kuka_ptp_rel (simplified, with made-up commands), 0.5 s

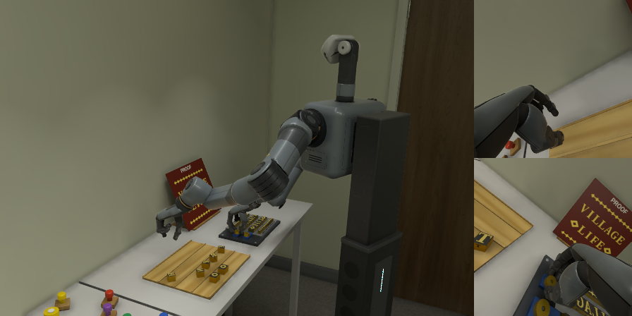R joints 61 8 -108 87 13 -63 105, 405 178 839, 1 1 -100, 92 38 1, 16, tips 15 30 123, 25 63 124, 6 61 123, -13 40 60. L joints -44 63 5 118 14 -45 73, 366 530 934, 3 1 -100, -79 -61 -4, 16, tips 16 -24 123, 25 -68 125, 6 -44 75, -13 -40 66. Torso joints 789. Base. Camera -854 1256 1613, 73 -62 -27, -64 -77 2

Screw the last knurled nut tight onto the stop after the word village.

R: PTP_REL {A1 -8.11, A2 -18.04, A3 9.04, A4 -20.44, A5 10.06, A6 -28.48, A7 25.53}
R: GRIP(18.1)
R: SET_thumb({thumb_x -3.6, thumb_y -13.0, thumb_z 2.4})
R: SET_index({index_x -0.1, index_y 5.2, index_z 1.3})
R: SET_middle({middle_x 0.0, middle_y 3.3, middle_z 0.9})
R: SET_ring({ring_x -0.1, ring_y 0.0, ring_z 1.4})
L: PTP_REL {A1 -0.08, A2 -0.03, A3 0.05, A4 0.30, A5 -0.17, A6 -0.26, A7 0.10}
L: GRIP(16.0)
